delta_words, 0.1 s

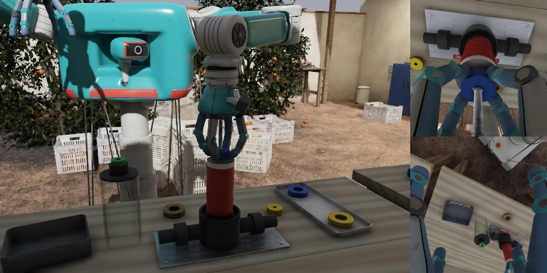R -389 -41 820, 0 100 1, 100 0 -5, 126, tips 0 -73 123, 72 0 123, 0 72 123, -72 0 123. L 29 189 600, 0 100 1, -40 0 -92, 31, tips 0 21 123, 21 0 123, 0 -23 123, -22 0 122. Base. Camera 386, 0 26 97, 100 0 0

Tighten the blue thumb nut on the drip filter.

R right 0 L up 1 away 1 ccw 12 open 3t500503500i503500500m500498500r497500500 B500500500
